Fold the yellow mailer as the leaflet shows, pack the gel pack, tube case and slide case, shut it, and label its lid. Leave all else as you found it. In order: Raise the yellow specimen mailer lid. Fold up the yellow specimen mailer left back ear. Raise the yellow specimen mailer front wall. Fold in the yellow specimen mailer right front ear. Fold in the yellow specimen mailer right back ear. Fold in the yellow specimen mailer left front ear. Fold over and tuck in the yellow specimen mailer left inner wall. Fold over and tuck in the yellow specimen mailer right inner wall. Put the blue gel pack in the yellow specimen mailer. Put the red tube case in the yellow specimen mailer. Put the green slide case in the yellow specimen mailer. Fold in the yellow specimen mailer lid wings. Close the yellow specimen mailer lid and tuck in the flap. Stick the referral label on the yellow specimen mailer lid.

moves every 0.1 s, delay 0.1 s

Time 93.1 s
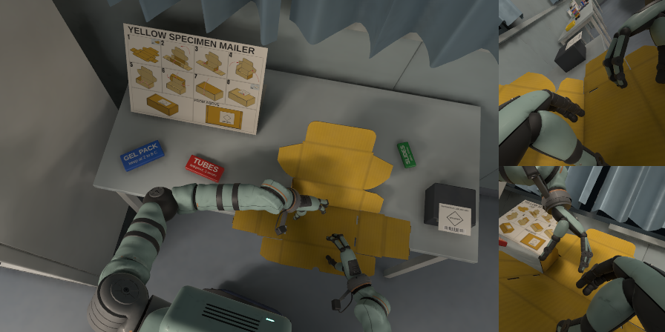C570 R558807297461576552495442581044t512511604i518568605m504568605e591781184 L544801324507600495401506485070t513502606i518419606m503418605e445764322

R500501482511487473500t500502500m500498500 L501515501505512505500t500500499i500500499m500501500
R499500482510487473500t500504500i500497500 L499522501503507503500t500499500i500502500m500502500
R499500483510487473500t501511498i500492499m500495499 L499526500t500506498i500497499m500499500
R498500483510487473500t500501500i500499500m500499500 L500523498t500502499i500498500
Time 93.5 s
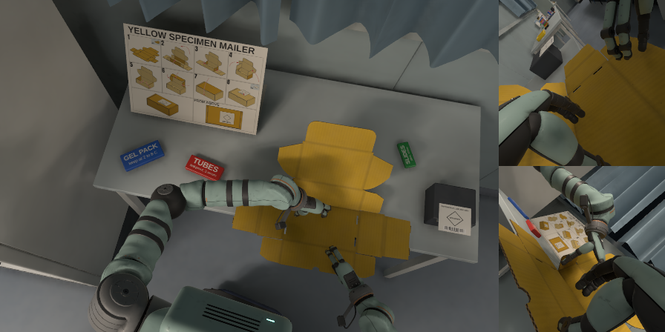C570 R559808290480579558460439569039t513514604i518566605m503566605e601769183 L544807325500600500400500501066t513500606i518421605m503420605e448764321

R499501482510487473500t500507499i500495499m500496499 L501516497
R499501482510487473500t499498501i500500501m500499500 L501508498
R500501482510487473500t500502500i500497500 Lm501498501
R501502483510487473500t501511498i500492499m500496500 Lm501497501
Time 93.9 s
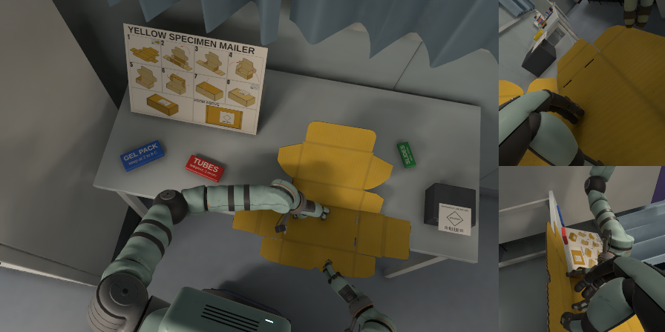C570 R560808283500573568426454549029t513520604i518561605m503563605e607757183 L545814324501600500400501501070t512503604i518419605m503421604e449767319

R501503484510487473500t500502501i500497500m500496501
R500506485509488475500 L498506499m502496502
R499511488508490478500t499500500i500499500m500499500 Lm502495502
R497522496505493485500t500499500i500499500m500498500 Lt501498500
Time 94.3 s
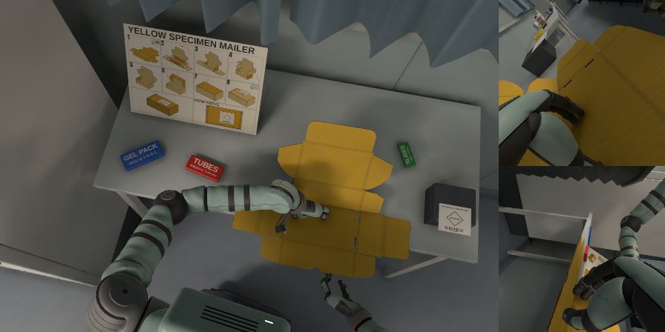C570 R560810276513559579405484527022t513523604i518557605m504559605e607753178 L545814324501600500400501501070t512503604i518419605m503422604e449767319

R496531505502496493500t500504499i500497499m500498499 Lm502494502
R496529512501499497500t501509498i500494499m500496499
R497522515500500499500t500502500i500498500m500496500
R500511516t500503499i500498500m500498500 Lm502493502
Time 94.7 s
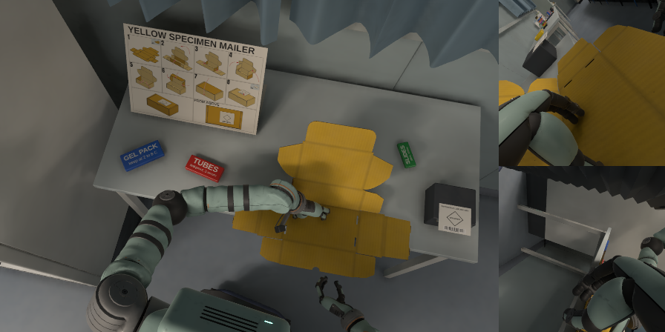C570 R559823278516552584402497520014t513528603i518553604m504556605e604763183 L545814324501600501400501501070t513503604i518419605m503421605e449768319

R502501516t499496501i500502501 Lt500498501
R501498511t500501500i500499500m500499500
Rt501508498i500494498m500497499 Lt500498501m502492501
Rt500500501i500499500m500500501
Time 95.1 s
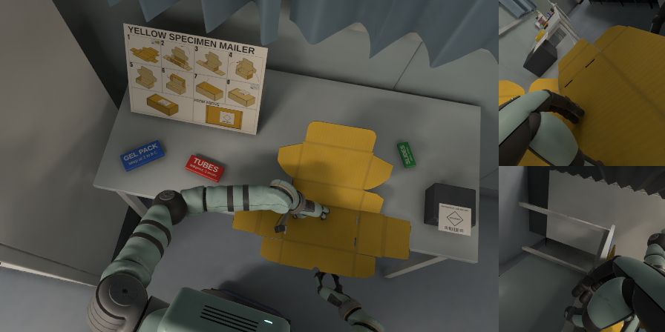C570 R559824284515553583402497520015t513527604i518553605m504555605e605765187 L545813324502600501400502501069t513502605i518419605m503421605e449768319

Rt499496501i500502501m500500501 Lt500498500
Lm502491501
hold
R501499500t500499500
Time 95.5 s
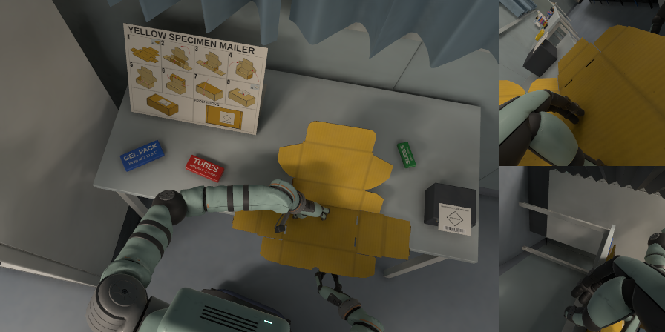C570 R559824284516553583402497520014t513526604i518553605m504554606e605765187 L545813324502600501400502500069t513502605i518419605m503421605e449768319

R502499500 Lm502491500
Lm502490500
hold
hold
